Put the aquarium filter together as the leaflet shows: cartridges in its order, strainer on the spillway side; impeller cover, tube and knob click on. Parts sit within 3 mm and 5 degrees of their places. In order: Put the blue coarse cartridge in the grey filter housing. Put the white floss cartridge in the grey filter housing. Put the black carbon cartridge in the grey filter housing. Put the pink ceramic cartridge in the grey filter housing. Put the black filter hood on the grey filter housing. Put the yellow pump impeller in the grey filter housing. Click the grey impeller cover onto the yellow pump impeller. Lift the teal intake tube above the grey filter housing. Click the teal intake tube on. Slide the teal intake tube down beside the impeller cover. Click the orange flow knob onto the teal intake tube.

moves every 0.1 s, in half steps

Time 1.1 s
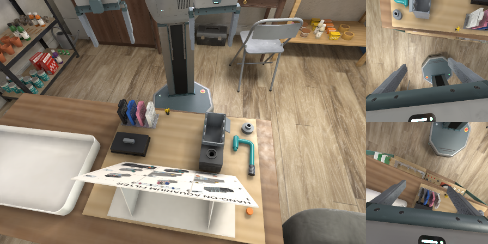C556 R434603412500600500600500508128e355548439 L526606406500600500400500492128e605559430

R502498502 L502498502
B502503499
B506510495
B513519490
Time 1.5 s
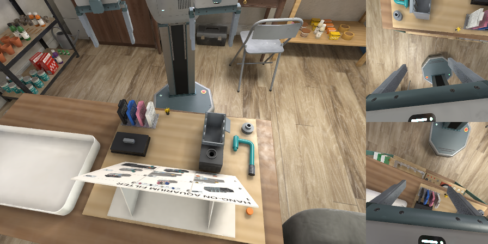C556 R435603411500600500600500507128e356548438 L527606405500600500400500493128e606559428

B520528485
L508502498 B525537481
B530544477
B534549474
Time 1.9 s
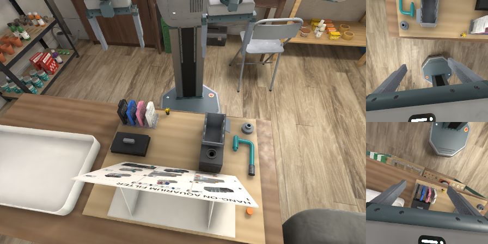C556 R446603404500600500600500501128e367548436 L537606392500600500400500498128e616560413

B537553471
B538555470
B538555471
B537553472
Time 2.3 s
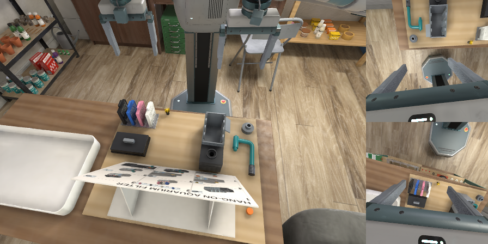C556 R460603393500600500600500493128e383548433 L549606373500600500400500507128e629559388

R500498504 B535549473
B531545476
B526539480
B520531484
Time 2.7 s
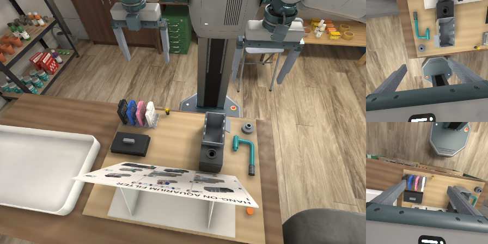C556 R470603384500600501599500486128e397548429 L558607358500600501401500514128e639559366

B515521488
B508512493
hold
hold
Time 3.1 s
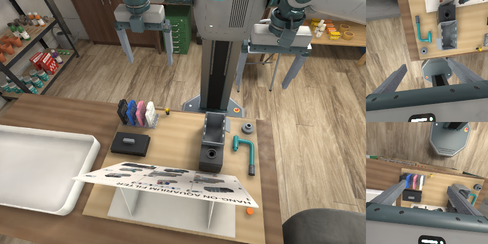C556 R472603382500600500599500484128e401548428 L560606355500600500401500516128e642559359

hold
hold
hold
hold
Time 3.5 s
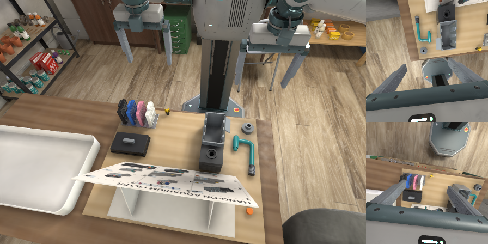C556 R471603382500600500599500484128e401548427 L559606355500600500401500516128e641559359

hold
hold
R487512498500500500460
R474530493500500500460
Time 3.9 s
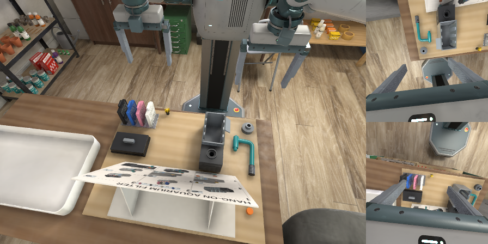C556 R471604382500600500599500484128e401548427 L559606355500600500401500516128e641559359

R456552484500500500460
R443568479
R432580475
R426588474e471554530
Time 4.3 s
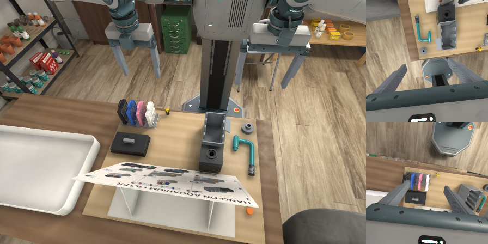C556 R461615378501600501599500484092e396556431 L559606355500600500401500516128e641559359

R424590474498500500460
R424590474498500500460
R428584473498500500461
R434578476
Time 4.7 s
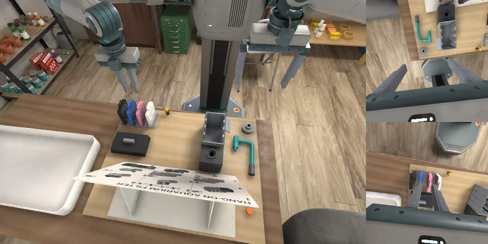C556 R449630373501600501599499484030e392565436 L559606355500600500401500516128e641559359

R451566481
R467552490
R485532497
R494514499498500502500
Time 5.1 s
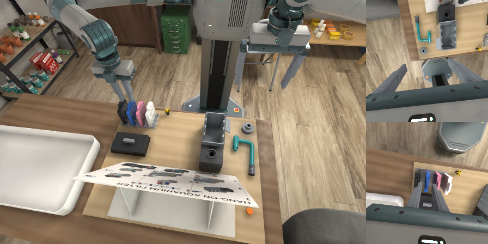C556 R443639371501600501599499484030e390570438 L559606355500600500401500516128e641559359

R500502500
hold
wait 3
R505496503
hold
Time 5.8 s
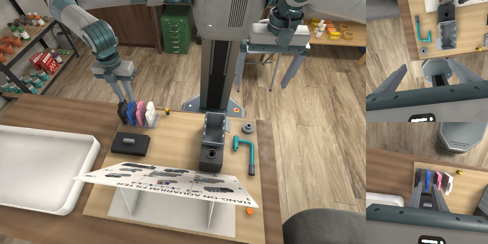C556 R443639371500600500599500484030e390570438 L559606355500600500401500516128e641559359

R505496503
hold
hold
R504514499
R504530499500498500500
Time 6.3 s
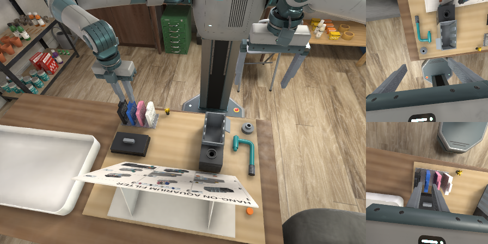C556 R443640371500600500599500485030e390570438 L559606355500600500401500516128e641559359

R504542499
R504542499e502510491
R502528502
R502514502
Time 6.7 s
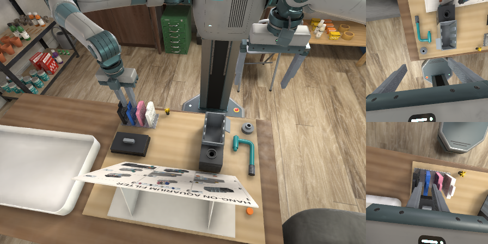C556 R443646371500600500599500485030e391572437 L559606355500600500401500516128e641559359

hold
R502498502498500500471
hold
hold
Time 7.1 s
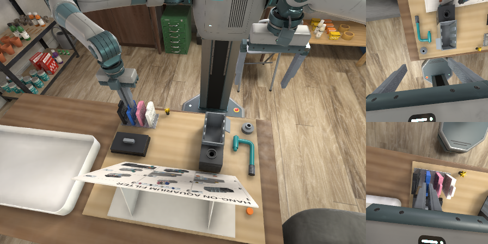C556 R443647371500600500599500485007e390572438 L559606355500600500401500516128e641559359

hold
R502494502 L506500501
R502474502 L524500497e522490510
R502448502500502500500 L548498495e547480521
R503414504500510500500 L578496491e576486532
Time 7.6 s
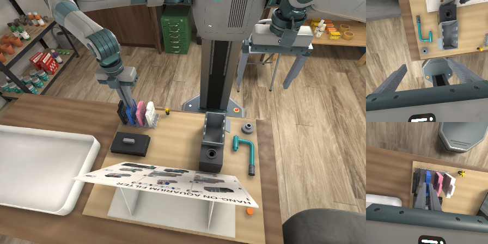C556 R443644371500600499599500485007e390571438 L562607354500600500401500516128e645558360

R505390503500520500500 L602498488e591502539
R505374503502532500500 L619498485e601514546
R508370500502540500500 L627500481e604520551
R515378495502546500500 L625498482e601504560
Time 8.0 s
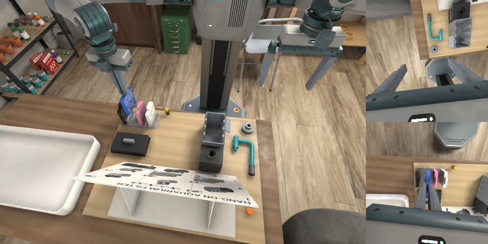C556 R444625371501600500596499470007e391564438 L579606352500600500401500516128e661559368

R530394488500548502500 L617498483e589498560
R551418478500548502500 L595498488e571498551
R572440470500548500500 L574498492
R592464458500548500500 L544500496
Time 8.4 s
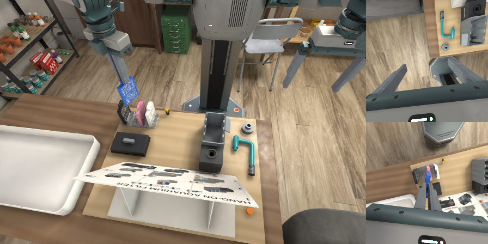C556 R450610368500600500584500445007e396555432 L596606349500600500401500516128e674559377

R606482449500548500500 L522498498
R616492445500548500500
R621496444500548498500e581466403
R623496443498550498500e584466408
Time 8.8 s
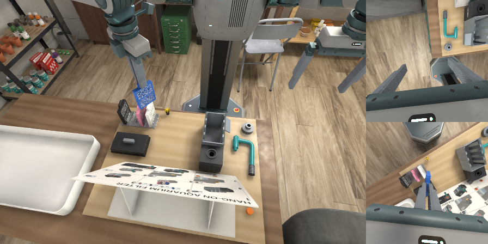C556 R469608358499600501566501425007e407549417 L599606348500600500401500516128e676559378

R623498443498550498500e591468411
R621498444498548498500e595474414
R621498444498548498500e600478417
R621498444498548498500e605480421
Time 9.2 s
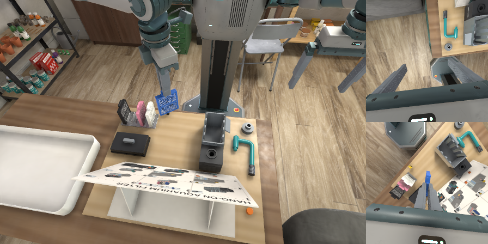C556 R489608349500600500542501409007e423544402 L599606348500600500401500516128e676559378

R621498444498548498500e608482426
R621498444498548498500e615484429
R621498444500548500500e616488437
R620500444500548500500
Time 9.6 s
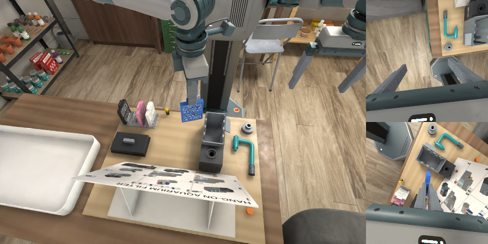C556 R509608339500600501515501401007e441540391 L599606348500600500401500516128e676559378

R612508448498548500500
R584534461498544498500
R551562478498538498500
R519574492498526498500
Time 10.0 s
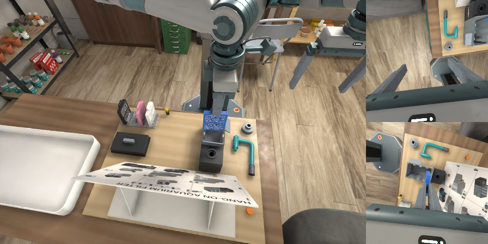C556 R525612332499600501490501401007e457542383 L600606348500600500401500516128e676559378

R504568497
R498544500
R498522502
hold
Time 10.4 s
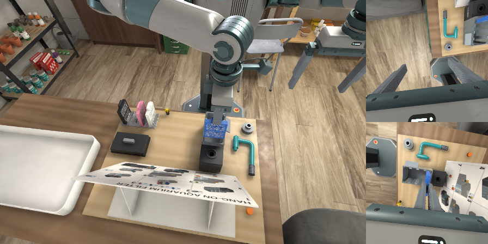C556 R525621331500600500484500401007e457546381 L599606348500600500401500516128e676559378

hold
hold
hold
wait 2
R494498503 L497496505
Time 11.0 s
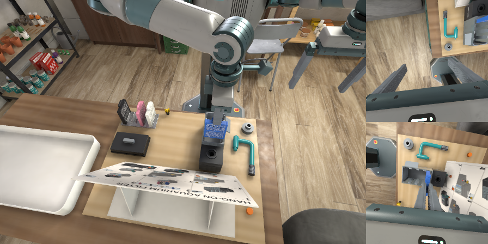C556 R526621331500600500484500401007e457546381 L599606348500600500401500516128e676559378

hold
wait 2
R497498505
hold
hold
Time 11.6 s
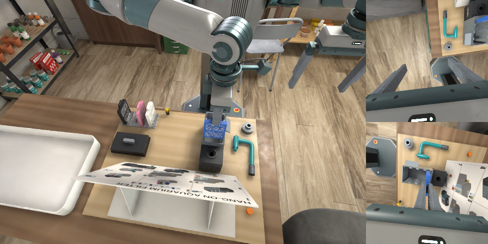C556 R525622331500600500484500401007e456546382 L599606349500600500401500516128e676559378

R498510500500502500500
R500524500
R500538500
R500544500
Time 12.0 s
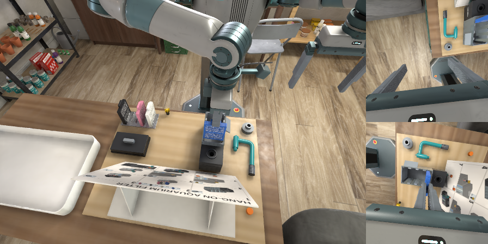C556 R525625331500600500483500401007e456548381 L599606349500600500401500516128e676559378

R498556500e502526491
R498568502
R499580504
R498582502
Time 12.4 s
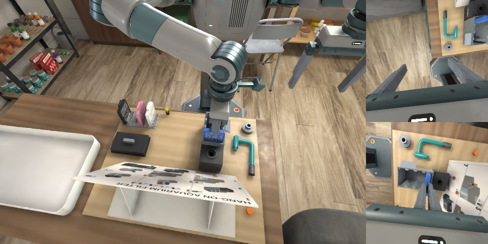C556 R525635331500600500483500401007e456553379 L599606349500600500401500516128e676559378

R496574503
R498558502
R498534502
hold
